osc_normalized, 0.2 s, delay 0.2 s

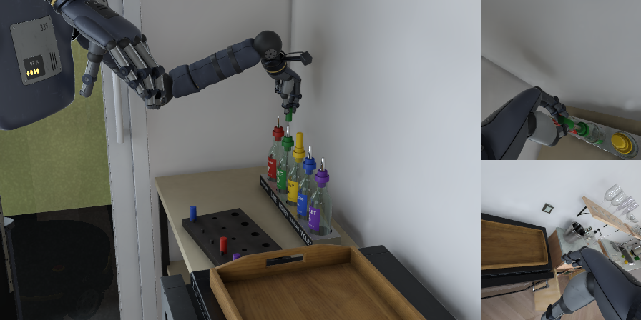R 456 -255 565, 0 0 -100, 100 0 0, 96, tips 15 -12 123, 21 106 124, 4 106 125, -13 107 122, -28 104 102. L 435 650 283, -1 0 -100, -18 -98 0, 7, tips 14 -35 123, 24 -57 125, 5 -58 125, -10 -42 56, -22 -42 51. Base. Camera 939 -1048 819, -33 87 -36, 93 36 0

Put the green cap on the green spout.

[0.000, 0.000, 0.000, 0.000, 0.000, 0.000, -1.00, 0.000, 0.000, 0.000, 0.000, 0.000, 0.000, 0.000, 0.000, 0.000, 0.000, 0.000, 0.000, 0.000, 0.000, 0.000, -0.004, -0.008, -0.043, 0.000, 0.000, 0.000, 1.00, 0.000, 0.000, 0.000, 0.000, 0.000, 0.000, 0.000, 0.000, 0.000, 0.000, 0.000, 0.000, 0.000, 0.000, 0.000, 0.000, 0.000, 0.000]
